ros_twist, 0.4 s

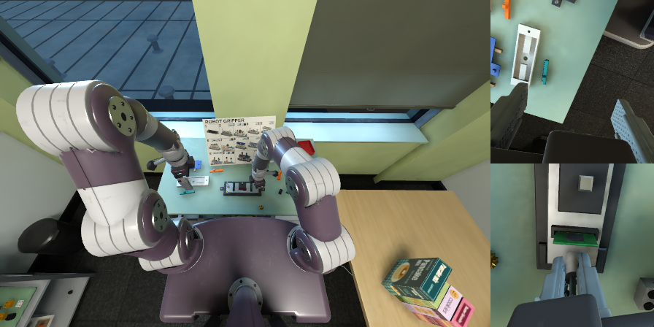R 406 -67 51, 0 0 -100, 97 26 0, 14. L 327 235 315, 0 0 -100, -99 -17 0, 94. Base. Head 0 58. Camera 11 1 915, 53 0 -85, 0 -100 0

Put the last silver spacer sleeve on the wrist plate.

right_twist: {linear: {x: 0.000, y: -0.001, z: -0.002}, angular: {x: 0.01, y: 0.00, z: 0.00}}
right_gripper: {position: 0.028}
left_twist: {linear: {x: 0.000, y: 0.001, z: 0.000}, angular: {x: 0.00, y: 0.00, z: 0.00}}
left_gripper: {position: 0.094}
cmd_vel: {linear: {x: 0.000, y: 0.000}, angular: {z: 0.000}}
head: {pan: 0.00, tilt: 0.00}
